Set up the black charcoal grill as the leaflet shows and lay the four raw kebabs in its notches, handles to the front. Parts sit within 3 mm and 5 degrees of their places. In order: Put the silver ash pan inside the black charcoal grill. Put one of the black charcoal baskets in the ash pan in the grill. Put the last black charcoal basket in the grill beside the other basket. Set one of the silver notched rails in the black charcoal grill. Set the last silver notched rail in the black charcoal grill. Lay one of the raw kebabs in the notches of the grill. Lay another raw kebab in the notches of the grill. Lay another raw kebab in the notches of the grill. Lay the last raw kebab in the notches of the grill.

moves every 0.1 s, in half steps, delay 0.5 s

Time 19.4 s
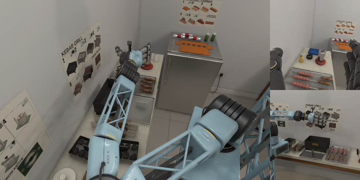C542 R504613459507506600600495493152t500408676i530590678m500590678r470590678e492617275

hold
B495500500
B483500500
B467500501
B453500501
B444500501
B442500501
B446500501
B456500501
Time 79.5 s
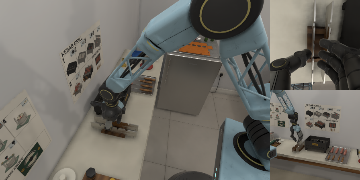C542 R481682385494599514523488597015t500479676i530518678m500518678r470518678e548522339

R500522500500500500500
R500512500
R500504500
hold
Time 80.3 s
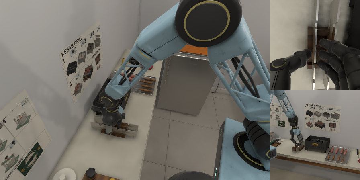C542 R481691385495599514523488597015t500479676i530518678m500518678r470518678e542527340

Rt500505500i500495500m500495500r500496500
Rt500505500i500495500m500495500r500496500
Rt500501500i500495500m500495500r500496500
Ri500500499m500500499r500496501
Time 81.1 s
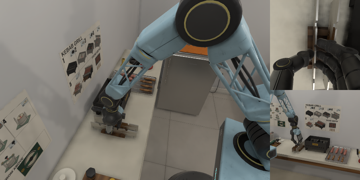C542 R481691385494599514523488597001t500486677i530511679m500511679r470511678e542527340

Rt500523488m500486494
Ri500487494
R500492500r500489495
R500482500
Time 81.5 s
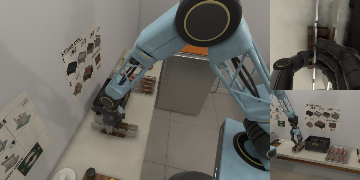C542 R481691385494599514523488597000t500488676i530510678m500510678r470510678e542527340

R499460502500494500500
R500440504500486500500
R498416512500472500500
R495404522500458500500
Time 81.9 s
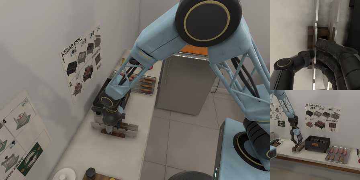C542 R481691385494599514523488597000t500489676i530510678m500510678r470510678e542527340

R485404542500446500500
R480414559500438500500
R472432574498438499500
R470446582498440499500
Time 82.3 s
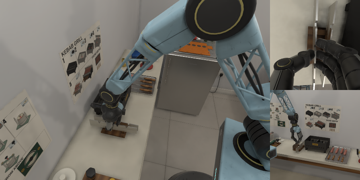C542 R481681386493599513513488598000t500489676i530510678m500510678r470510678e549521341

R467464589500440500500
R466476595500438500500
R465486599500438500500
R464492603500438500500
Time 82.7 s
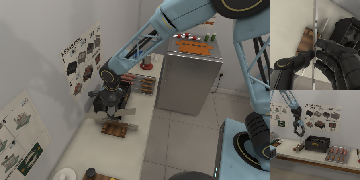C542 R477664396489599509474488596000t500489676i530510678m500510678r470510678e561514352

R462500602499436502500
R463504600499436502500
R466510593499442502500
R469510583500448500500
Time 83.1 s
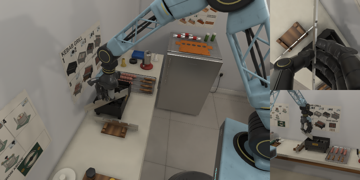C542 R470659414486599504436489576000t500489676i530510678m500510678r470510678e561519368

R476510562500460500500
R485506542500474500500
R494502520501488503500
R497498505
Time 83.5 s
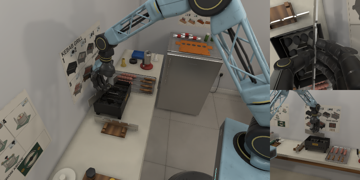C542 R463660434486599496410489543000t500489676i530510678m500510678r470510678e559529387

hold
hold
hold
Rt500522489i500488495r500488494
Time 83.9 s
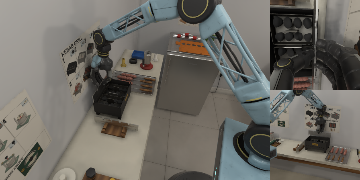C542 R459662443487599493403489523000t500489676i530510678m500510678r470510678e557537396

R500502500
R500508500501500498500
R500514500
R501518498
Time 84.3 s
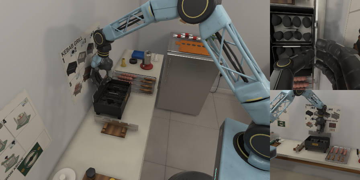C542 R459662443486599493403488523000t500489676i530510678m500510678r470510678e557537396

R501522498500502500500
R500522500
R498522499
R501522498
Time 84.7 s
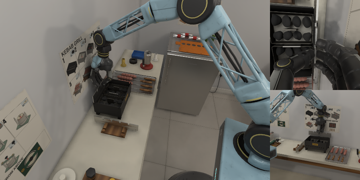C542 R459664443487599494403489523000t500489676i530510678m500510678r470509677e556538396

R501520498
R500514500
R500508500
hold
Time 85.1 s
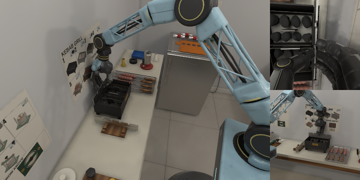C542 R459668443487599494403489524000t500489676i530510678m500510678r470510677e555540397

hold
R500502500t500511495i500494498m500493497r500494497
Rt500499500i500499500m500499500r500499500
Ri500501500m500501500r500501500
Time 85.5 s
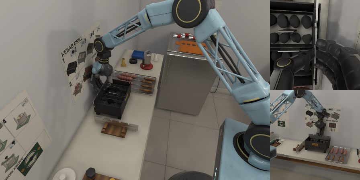C542 R459672443487599494403489524000t500489676i530510678m500510678r470510677e554542398

hold
Rt500500499i500501500m500501500r500501500
Rt500499500i500501500m500501500r500501500
Rt500495500i500505500m500505500r500505500
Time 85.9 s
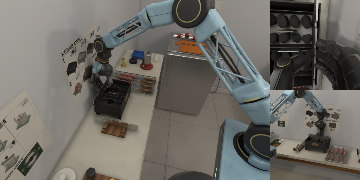C542 R459672443487599494404489524000t500488676i530510678m500510678r470510677e554542398

Rt500494500i500505500m500506500r500506500
Rm500504500r500504500
Rt500498500
hold
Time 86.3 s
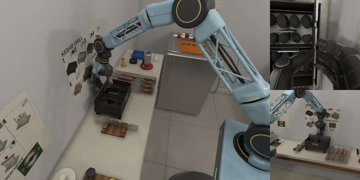C542 R459672443487599494403489524002t500486676i530512678m500512679r470512678e554542398

hold
R501492498
R504484497502502501500t500499500i500502500m500501500r500502501
R511472488504508505500
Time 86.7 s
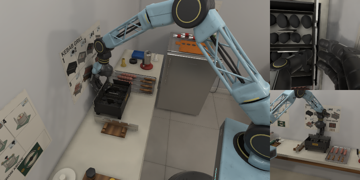C542 R459672443487599494403489524012t500481676i530516678m500517679r470517678e553542398

R519466476510518510500i500501500r500501500
R530468460516530517500
R542476447519540524500
R547486441516542525500
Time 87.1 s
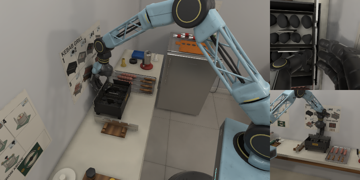C542 R459671443487599494404489524013t500481676i530517678m500517679r470517678e554541397

R546494443515540524500
R544500446512538520500e516452414
R541502449509536518500e510464422
R534500457505530516500e504474432
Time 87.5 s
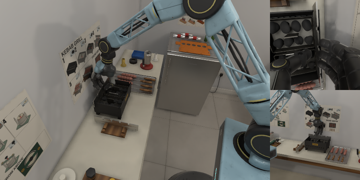C542 R464665436477597507412476540014t500480676i530518678m500518679r470518678e561527385

R529502463502526513500e497482437
R526504464502526510500e493486437
R529506463499526511500e488490433
R533506459497530510500e489490426
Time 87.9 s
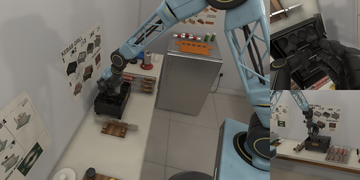C542 R473664426466591523430459559014t500480676i530518678m500518679r470518678e565516368

R538508454493536510500
R542510447491540509500
R549518438484546505500
R554524429477554501500
